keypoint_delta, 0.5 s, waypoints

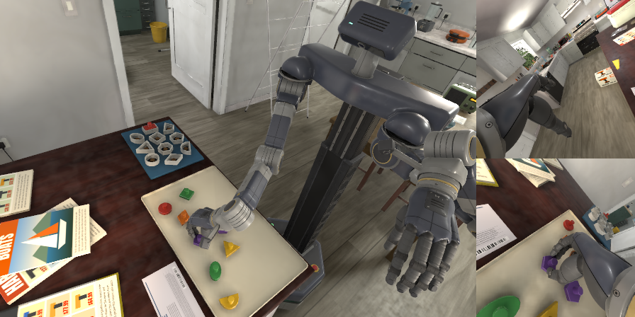R -34 788 476, 0 100 0, -82 0 57, 26, tips 15 26 124, 24 67 126, 6 68 125, -10 41 66, -21 40 59. L 319 412 226, -22 91 -36, 47 42 78, 96, tips 15 12 123, 21 -106 124, 4 -106 125, -13 -107 122, -28 -104 102. Base. Camera 821, 8 67 74, 99 -12 0

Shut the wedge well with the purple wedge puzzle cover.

R500502500487500508512500491t500506500i500490500m500492500r500500500l499500499 L500500500 B500500500
